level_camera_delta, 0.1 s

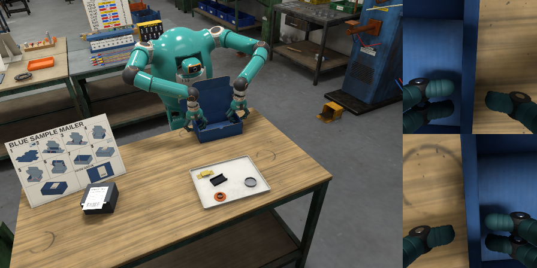R -90 876 1226, 1 99 11, 96 -4 27, 28, tips 0 -23 130, 12 22 131, -12 22 130. L 140 874 1292, -6 99 9, 96 3 27, 28, tips 0 23 130, 12 -22 131, -12 -22 130. Base. Camera 1739, -4 59 80, 100 7 0

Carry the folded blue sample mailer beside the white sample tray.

R499503500500500500492t500504500i500496500m500495500 L500503500500500500492t500496500i500505500m500505500 B500500500
